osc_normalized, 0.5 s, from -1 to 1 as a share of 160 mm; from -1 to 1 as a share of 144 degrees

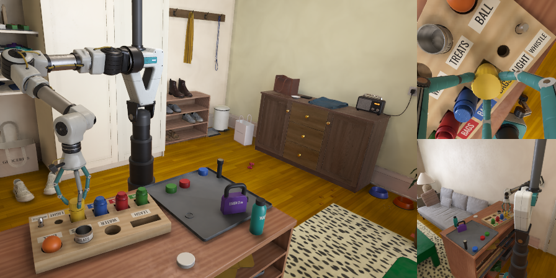R 338 -587 107, 0 0 -100, -97 25 0, 45, tips 0 -29 198, 26 15 199, -25 15 199. Base. Camera 1262 -1061 738, -56 75 -35, 78 62 8

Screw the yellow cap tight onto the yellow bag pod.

[-0.001, 0.004, -0.006, 0.000, 0.001, -0.391, 0.65, 0.000, 0.000, 0.000, -0.007, -0.005, -0.003, -0.001, -0.012, -0.006, 0.000, 0.000, 0.000]
